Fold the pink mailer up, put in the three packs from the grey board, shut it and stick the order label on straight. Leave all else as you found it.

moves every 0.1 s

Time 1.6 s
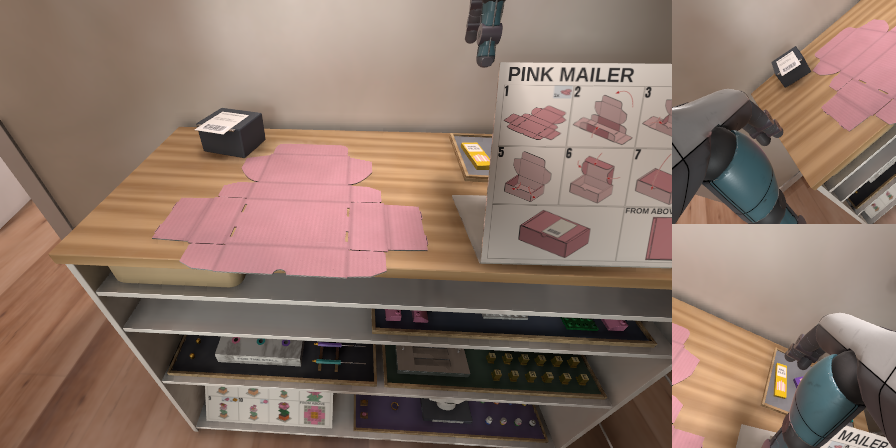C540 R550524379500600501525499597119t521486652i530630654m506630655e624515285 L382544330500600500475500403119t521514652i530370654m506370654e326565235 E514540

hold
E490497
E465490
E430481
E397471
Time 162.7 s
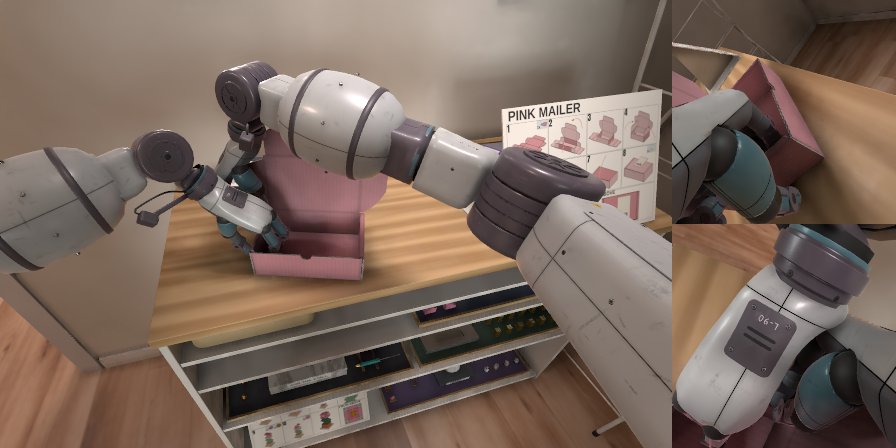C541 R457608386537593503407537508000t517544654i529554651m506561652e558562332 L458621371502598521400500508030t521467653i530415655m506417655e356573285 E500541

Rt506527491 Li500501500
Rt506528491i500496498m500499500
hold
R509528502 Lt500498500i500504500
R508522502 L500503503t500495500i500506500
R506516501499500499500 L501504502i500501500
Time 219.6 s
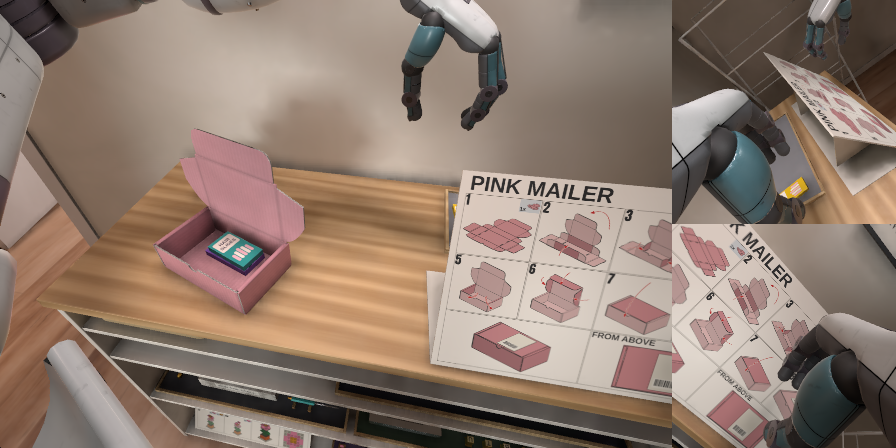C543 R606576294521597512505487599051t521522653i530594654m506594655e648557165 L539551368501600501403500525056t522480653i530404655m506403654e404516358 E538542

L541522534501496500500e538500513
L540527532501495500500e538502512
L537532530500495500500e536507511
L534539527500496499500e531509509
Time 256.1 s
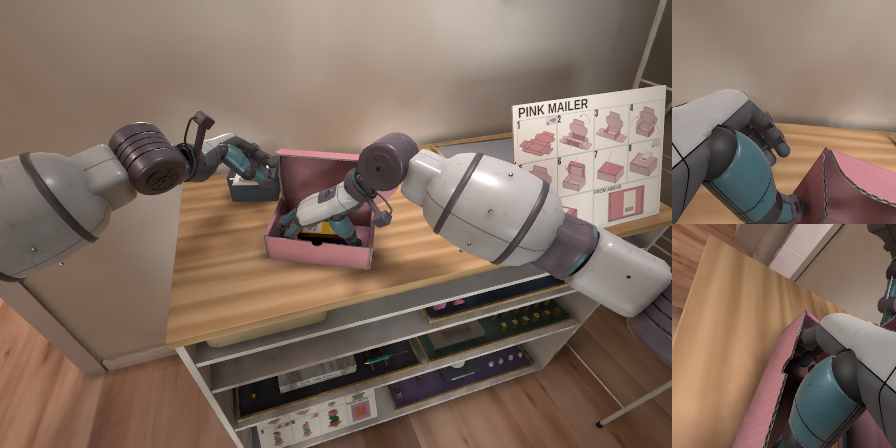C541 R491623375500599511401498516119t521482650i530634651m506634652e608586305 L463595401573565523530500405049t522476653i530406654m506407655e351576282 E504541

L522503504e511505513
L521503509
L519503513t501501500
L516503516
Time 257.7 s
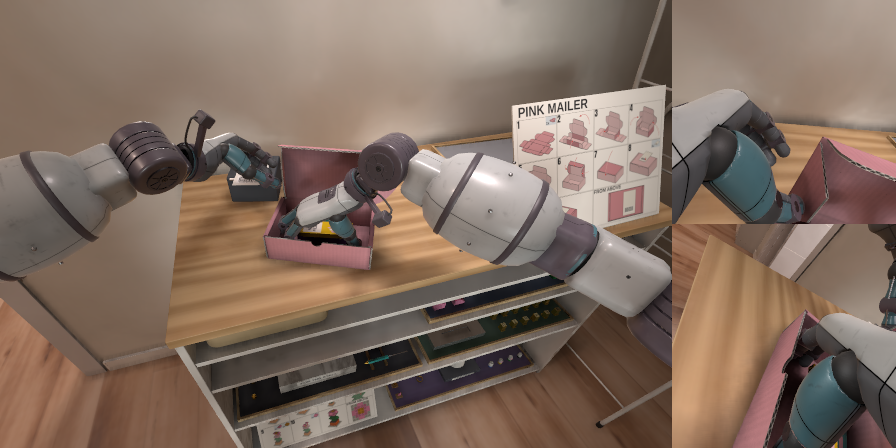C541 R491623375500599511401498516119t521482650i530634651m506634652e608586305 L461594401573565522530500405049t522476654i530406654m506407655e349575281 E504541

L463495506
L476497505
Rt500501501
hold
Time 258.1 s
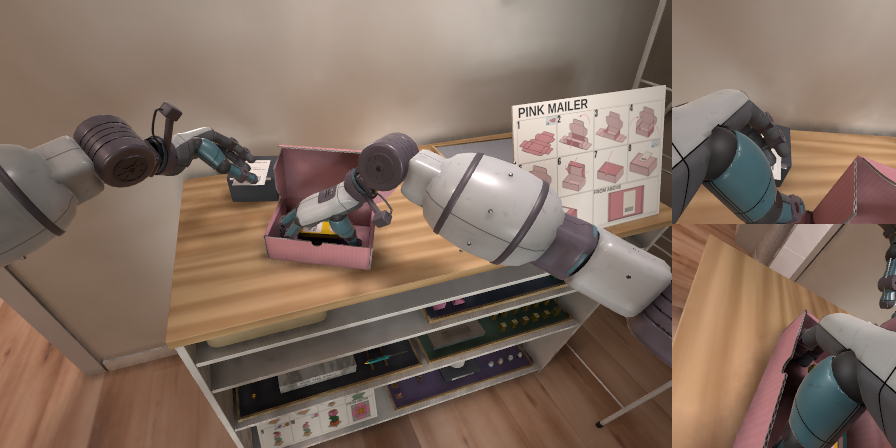C541 R491623375500599511401498516119t521482650i530634651m506634652e609586305 L451592402573565522529500404050t522477654i530406654m506407655e345571277 E504541

L501503502500500500500
hold
L499502502
R501512500497499495500
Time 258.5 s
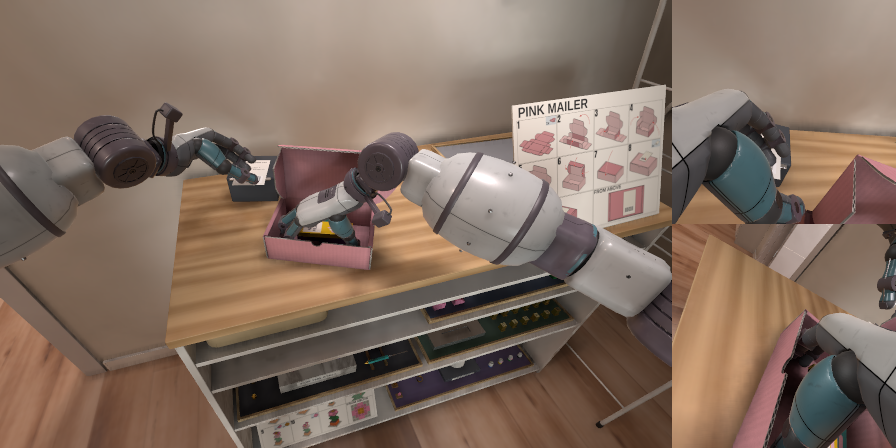C541 R491623375500599511401498516119t521483650i530634651m506634652e608586305 L451592401573565522529500404050t522477654i530406654m506407655e345571276 E504541

R500503500497499497500t501500500
R500487500498499498500t500505502i500498502m500495503
R500466500t500506502i500494503m500493501e498478511
R500447500i500491503m499495500e499468514 L500500500
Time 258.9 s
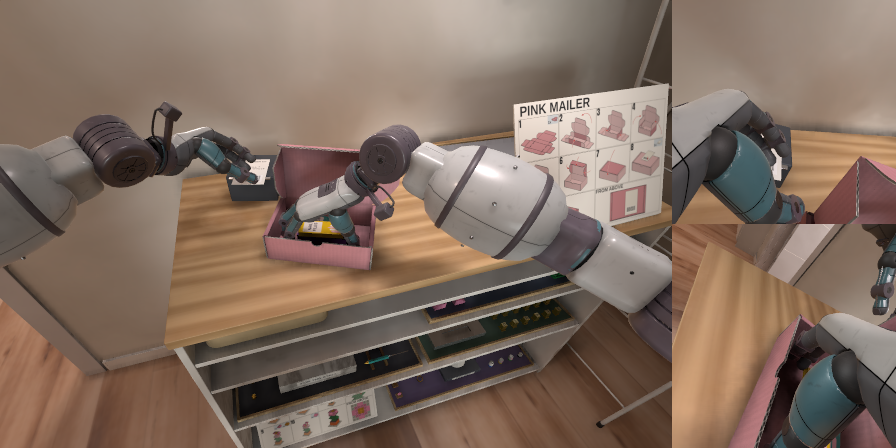C542 R491618373500600509401498515119t522486652i530632653m506629655e609583305 L451592401573565522529499404050t522477654i530406654m506407655e345571275 E504541

R500440499t500503501i500495502
R507450498499504499500t500505501i500495501m500495500 L500501497501503503500t500504500i500497501m500497500
R519464497499511500500t500508501i500494500m500492500 L500501494503508507500t500505500i500496501m500495500
R531480495500517501500t500509501i500490500m500490500 L500500491504513511500i500496500
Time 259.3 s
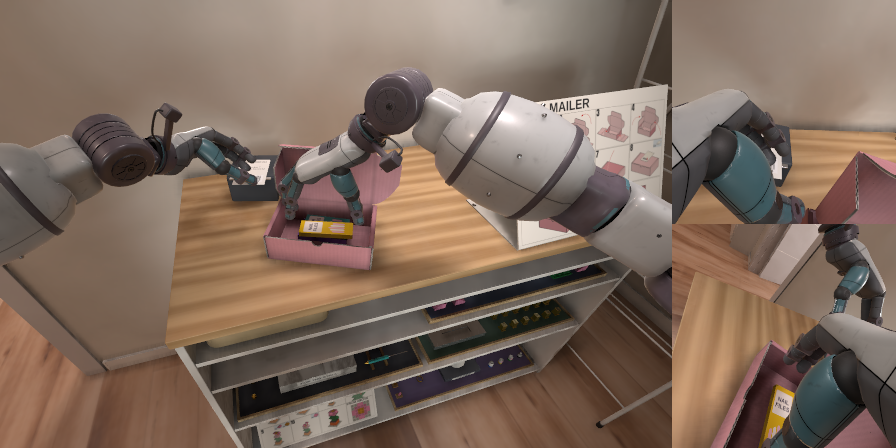C541 R493599373501600509402500519112t522491653i530624655m506624655e611572308 L451592401572566521527501404053t522479654i530405655m506405655e345570276 E504541

R537488494500519502500t499509500i500490500m500489500 L500498489504514513500
R537494493500519502500t499509500i500490500m500489500 L500498488504515513500e496485500
R536495494500519502500t500510500i500490500m500489500 L500499488504515513500
R534496495500519502500t500511500i500490500m500489500e529495477 L499499489505515512500
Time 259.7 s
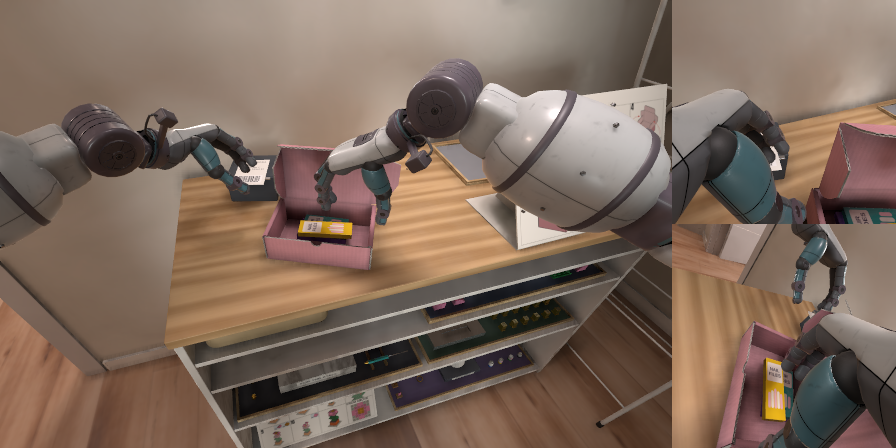C541 R508594371501600509411497546084t521505654i530609655m506608655e624571299 L450592395561578511504511401059t521482654i530402655m506402655e343565275 E504541

R532496496500519503500t500510500i500490500m500489500e527495477 L500499489505515512500
R529497499499519504500t500509500i500489500m500489500e523497479 L500500489504514513500
R526498501499518506500t500509500i500490500m500495500 L500499489504514513500
R523499504498517508500t500509500i500496500m500496500 L500500488504514513500
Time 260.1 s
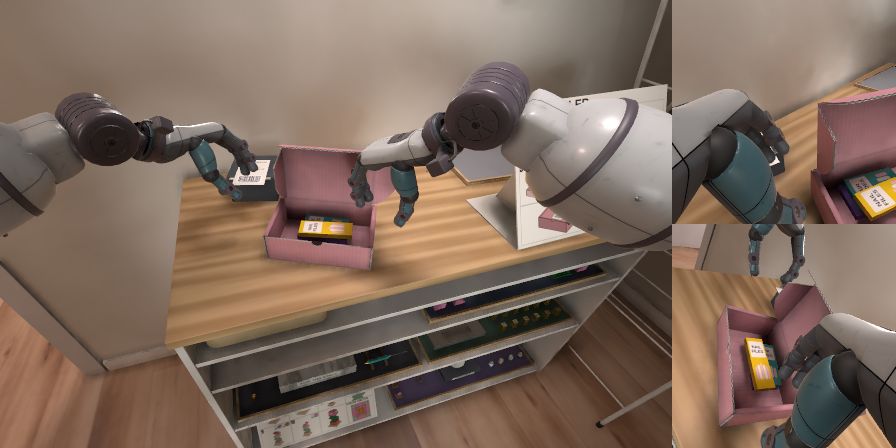C541 R520592370497600508427492568059t521516654i529596655m506595655e634570290 L450592391548587506482516403059t521482654i530402655m506402655e343562276 E504541

R520500506498517509500t500498500m500499500 L500500488504515512500
R516500507498517510500t500505499i500494499m500495499 L500499488504515513500
R515500508499516510500t500500499i500498500m500499500 L500500488504515513500
R514501508498516511500 L501500488504514513500
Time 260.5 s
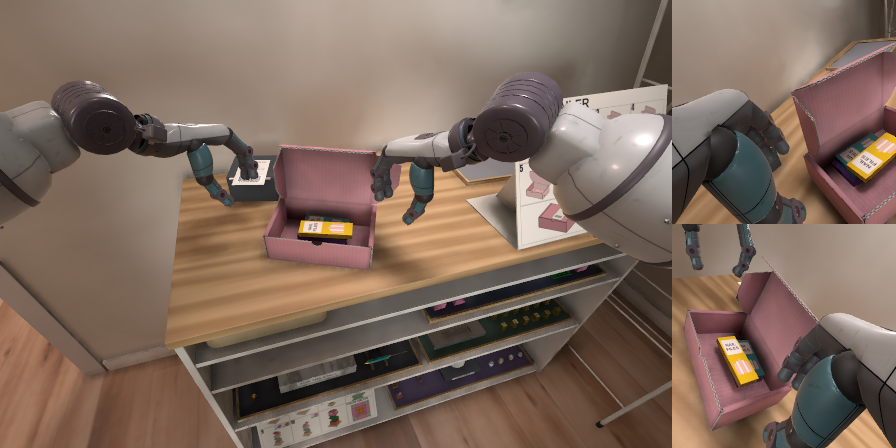C541 R527592372485599507446486583050t521521653i529591654m506592654e639573283 L449592385533594503460517410059t521482654i530402655m506402655e343560277 E504541

R514501509498516511500t500501500 L501500488504514513500
R513501510499515512500 L502499488504515512500
R512502509499515512500 L502500488504515512500
R512502509498515512500e507507487 L503500488504515512500t500503500i500498500m500498500
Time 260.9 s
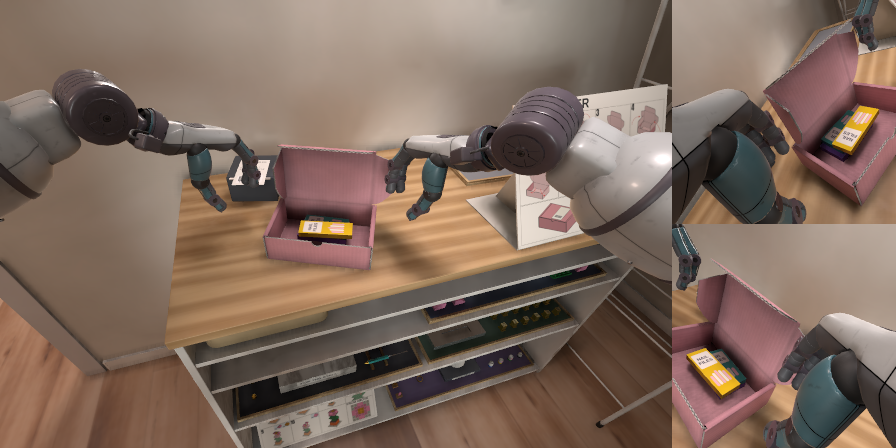C541 R532592376471595509467481593051t521522653i529593655m506593655e642577277 L449593381517598504440514421059t521482654i530402655m506402655e344558278 E504541

R511501509498516512500t500501500 L505500488504516511500t500506500i500495500m500494500
R511501510499516511500 L508501489504517510500t500509500i500491500m500491500e505494509
R511502509499515511500 L511501491503517509500t500511500i500489500m500489500e506497510
R512502509499515512500 L516502492502518507500t500512500i500489500m500489500e509499514
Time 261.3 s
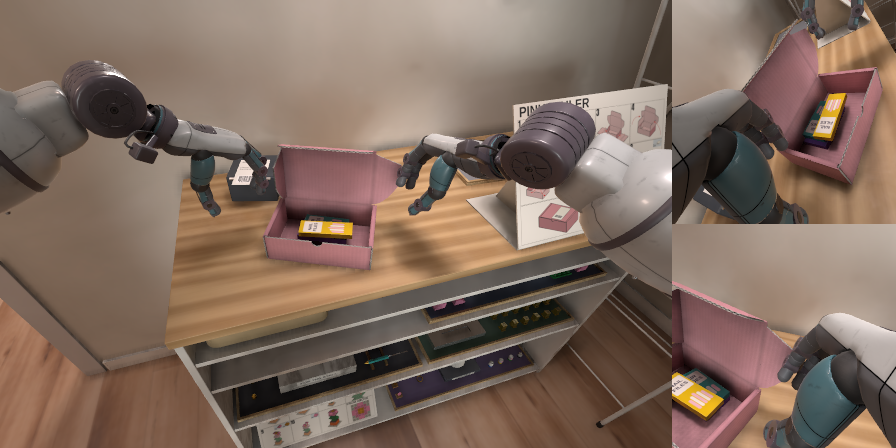C541 R535592380459590515491480598050t521522653i529593655m506593655e644581273 L451593376504600508422508438077t521490654i530393655m506393655e346557281 E504541

R512502509498516512500 L521502494501519504500t500512500i500489500m500489500
R511503509498516512500 L525503495500519503500
R511501510499515512500 L526502496500519502500m500495500
R511502509499515512500 L527504496500520501500
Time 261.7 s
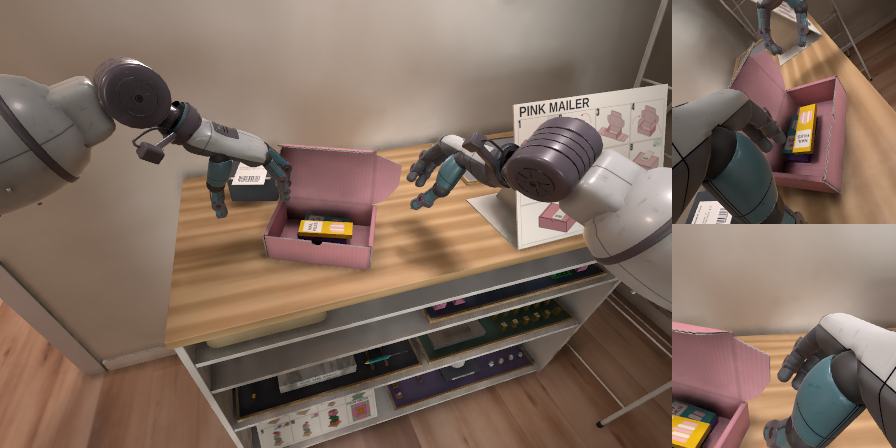C541 R540592384448582522515483597050t521523653i529593655m506593655e644586269 L460594374501600509408505460099t521502654i530382655m506382655e351558288 E504541

R511502509498515512500 L528504497500520501500
R510502509498516512500 L530505497500519502500t500504500i500495500m500496500
R510503510498516511500 L532505498500519502500t500508500m500492500
R510503511499516511500e494514497 L536507500500520502500t500510498i500494500m500490499e530505529
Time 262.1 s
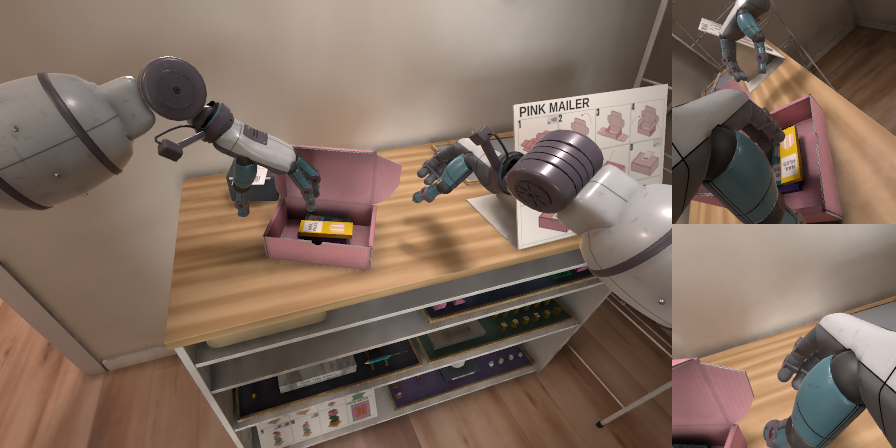C541 R543592388441574531535489593050t521523653i529593655m506593655e642592267 L470595373501600509401503483105t521505654i530379655m505379655e360562298 E504541

R510503513499515512500 L540509502500520502500t500510496i500490497m500489498e535505531
R510505521499514511500 L540515502500518502500t500509497i500490497m500491498e535508528
R508508533499511508500 L534524502500514501500e532514522
R504507533499507505500 L522525502500509501500t502502499e521512513
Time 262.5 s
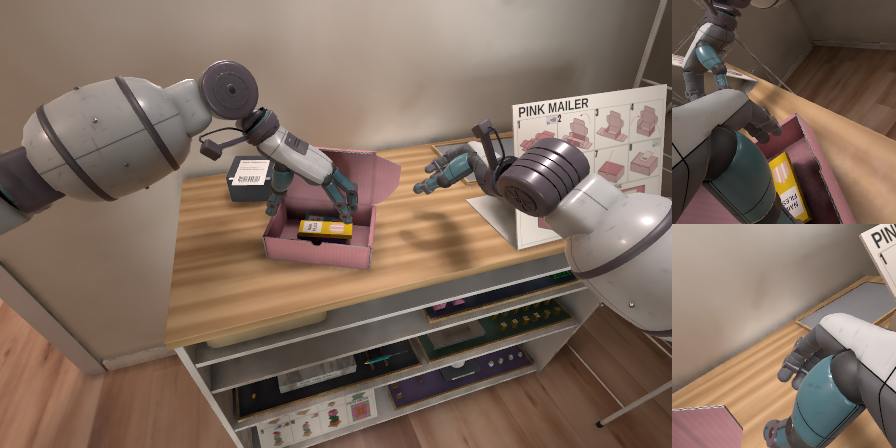C541 R547594397437565542555499584050t521523653i529593655m506593655e637597268 L487601374501600509401500512119t521518650i530367652m505366653e373565309 E504541

R501504520 L510515502500504500500t500500499
hold
R500498498 Lt501500500
hold
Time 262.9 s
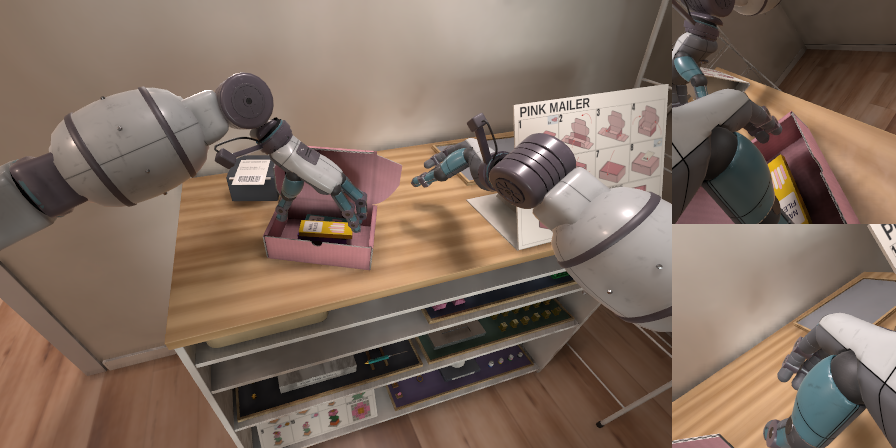C542 R548595402437564543557500582050t521523653i529593655m506593655e635598271 L490605374502600509401500515119t521517650i530366652m505365653e376567310 E504541

Lt500501500
Lt499500500
R499501502
R499501501 L500499499
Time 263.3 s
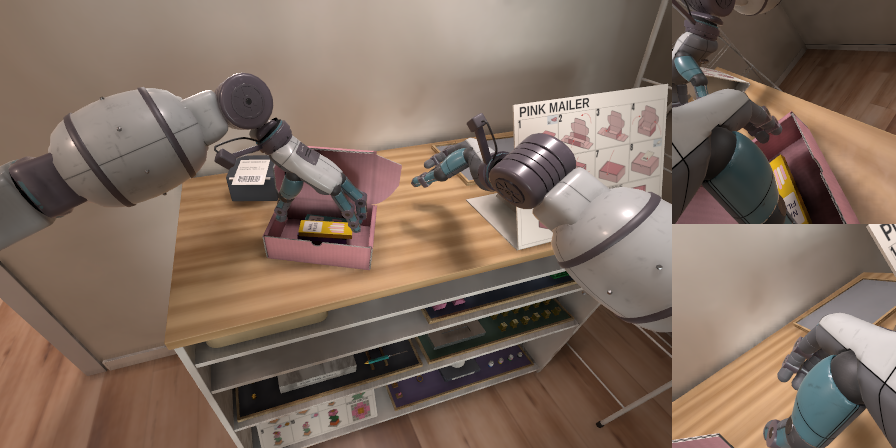C541 R548595402437564544557500582050t521523653i529593655m506593655e635598271 L490605374502600509401500515119t522518650i530366652m505365653e376567310 E504541

hold
R500501500
hold
hold
L500515499
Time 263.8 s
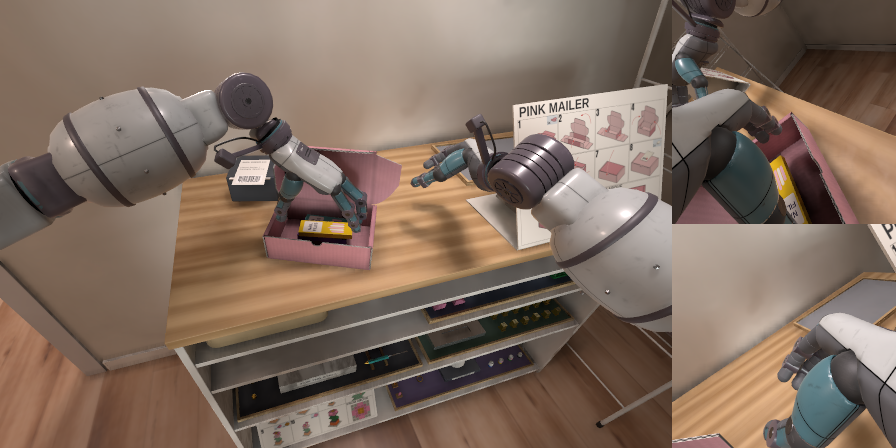C541 R548595403437564544557500582050t521523653i529593655m506593655e635599271 L490605374502600509401500515119t522518650i530366652m505365653e376567310 E504541

R500499500 L500529498
L500539497
R500499500 L500536499e500513496
L500531499
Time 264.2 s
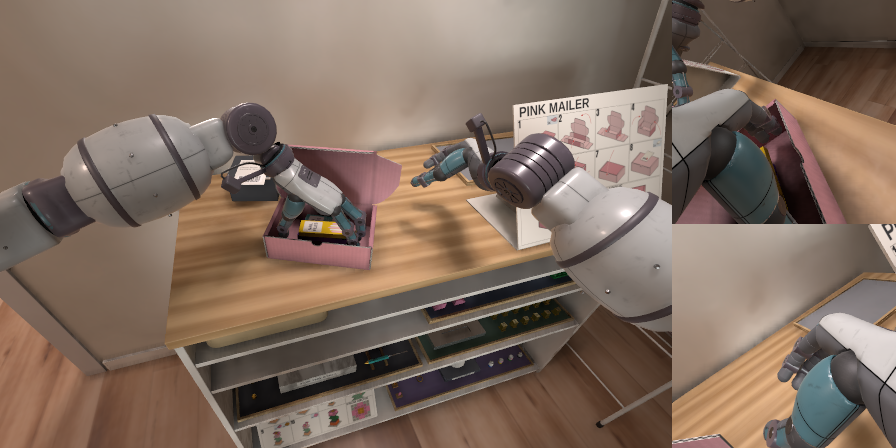C541 R548595402437564544557500582050t521523653i529593655m506593655e635599271 L490617373502600509401500515119t522518650i530366652m505365653e376572309 E504541

R498499500 L500524499500500501500
R486499503 L500517499500500502500
R475500504 L499513500500500502500
R473501499 L497515500500500503500
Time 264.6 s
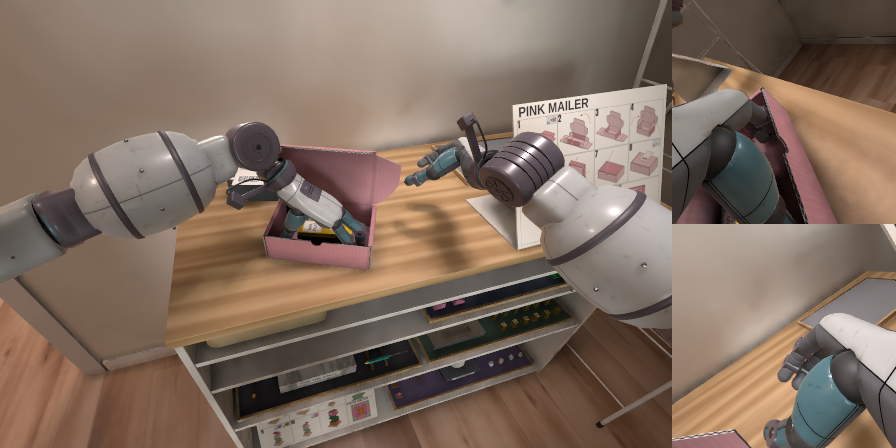C541 R543594403437564544557500582050t521523653i529593655m506593655e632600274 L490623373501600509401500515119t522518650i530366652m505365652e376575309 E504541

R480501491 L497518500500500505500
R489502485 L499517500m501502502
R492503482500500500500e504502493
R490503483t502497501 Li500502500m501503503
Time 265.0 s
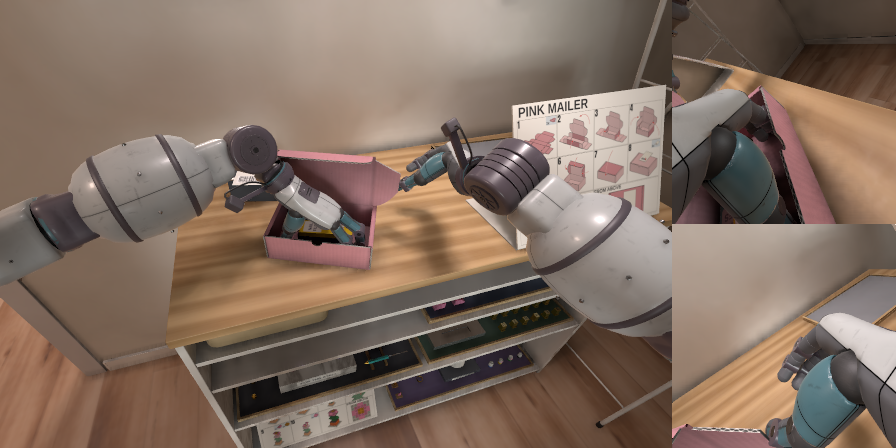C541 R537595398437564544557500582048t520525653i529593655m506593655e630603274 L490624374503599510401501515119t522519650i530365651m505364651e375576308 E504541

R487502485 Lm501503503
R484503486t502496501 Lm501504503
R483502488 Lt500498500
R482502490t502496501 Lt500496501m500501501
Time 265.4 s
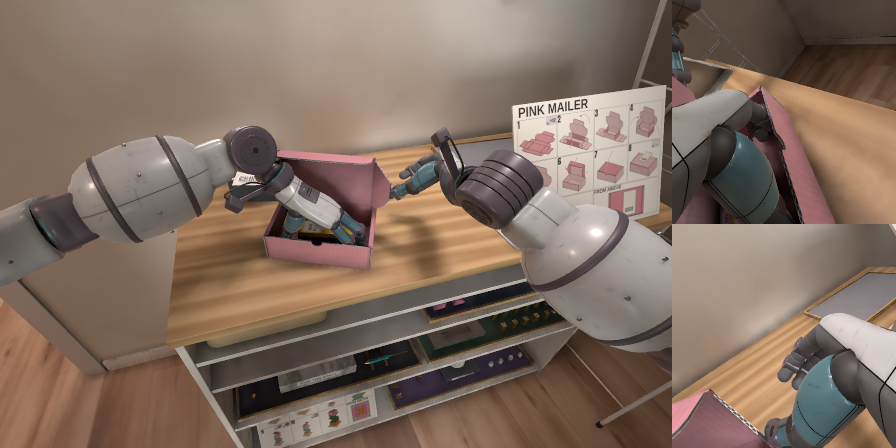C541 R532595392437564544557499582048t521525653i529593655m506593655e630605273 L490624374503599510401501515119t522519649i530366651m506364651e375576308 E504541

R480502493 Lt500493502i500503501
R479503497t502495500e488504509 Lt500489503i500505502m500503501
R478502501e487503512 Lt500487503i500507502
R479501506t501495500 Lt500487504m501504502
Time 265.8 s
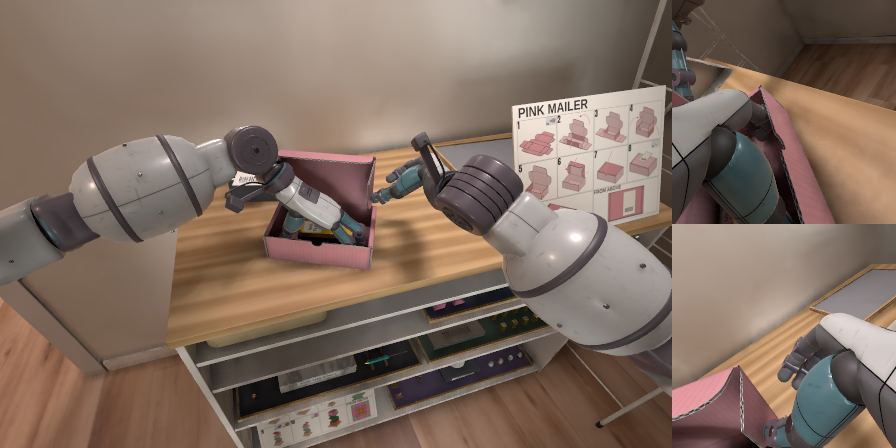C541 R524595390437564544557499582050t522523653i529593655m506593655e625607277 L490624374502600510401500515119t521517650i530366651m505363650e376576308 E504541

R480502511
R483501515 Lt501487503i500508503m501505502
R485502518t501499500
R489501521t501500500
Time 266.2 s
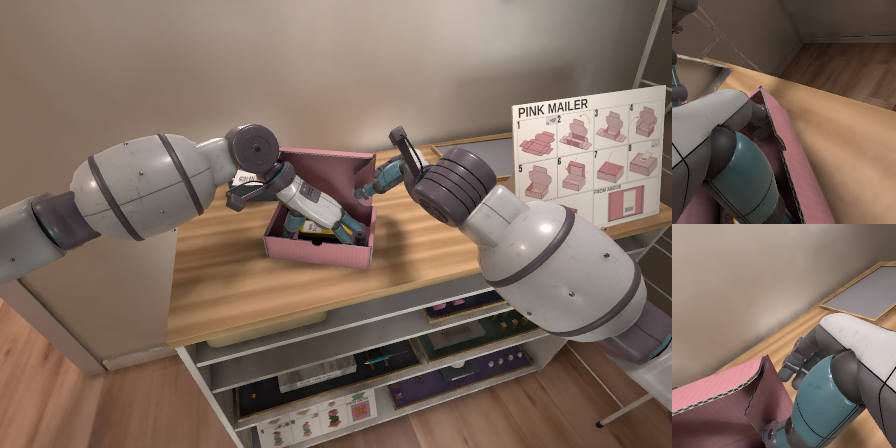C541 R517595394437564544557500582053t522520653i529593655m506593655e618608282 L490624374501600510401500515119t521513651i530366651m505364650e376575309 E504541

R493501523t501501500 Lt501491502i500507502m501504501
R497501524e492495512 Lt501493502i500506502
R500502522t501502500 Lt501495502m501503502
R501502516t500503500 Li500505501
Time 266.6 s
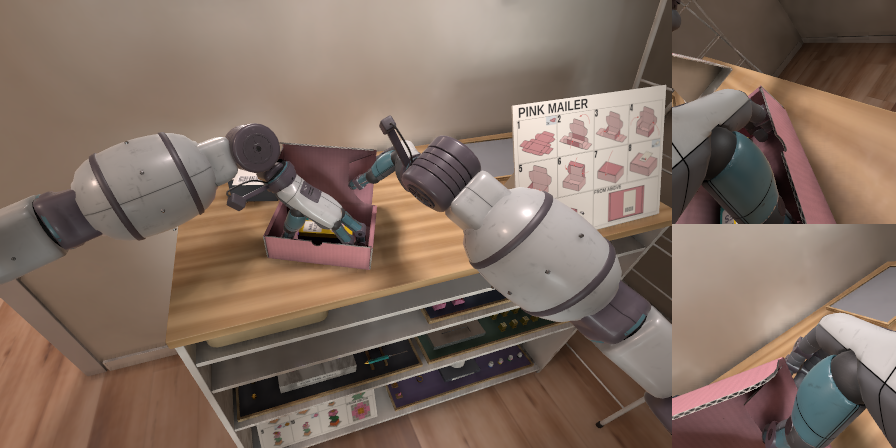C541 R515595402437564544557500582053t522520653i529593655m506593655e615606287 L490624374501600509401499515119t521512652i529367651m505364650e376575309 E504541

R501501505 Lt501496501
R503502488t500504500 Lt500498500i500504501m501502501
R506503474
R514504470t500504499e522502478
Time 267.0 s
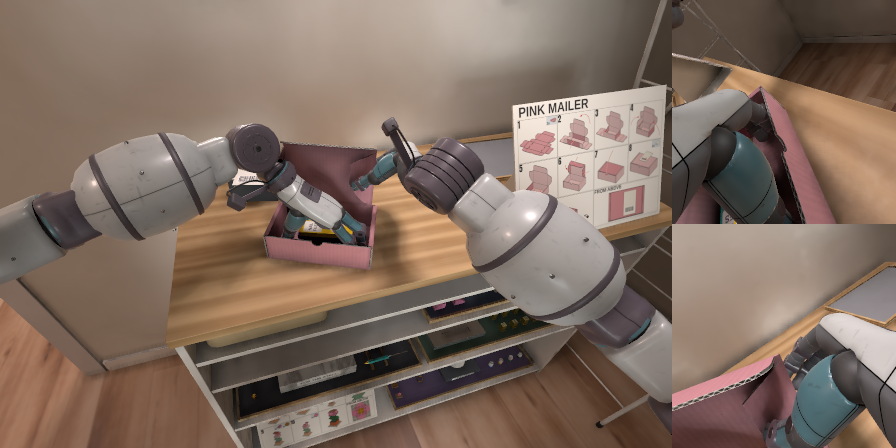C541 R516595398437564544557500582051t522522654i529593655m506593655e616608284 L490624374501600509401500515119t521512651i530366651m505364650e376575309 E504541

R523503475e527497476 Lm501504503
R531501482e530492476 L498517501t501500500i500503502
R535499488t500499500e530490476 Lt501501500m501503503
R537496492e530487477 Lt501502500i500502501
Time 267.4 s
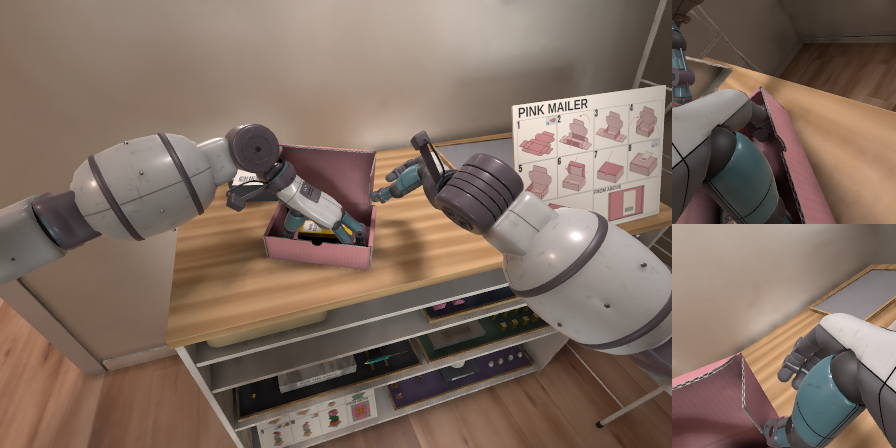C541 R525595389437564544557499582048t522524653i529593655m506593655e627606275 L490624374501600510401500515119t521512651i530367652m505364651e376575309 E504541

R535495495 Lt501503499i500501500m501502502
R524498498
Lt501503499
Lt500501500
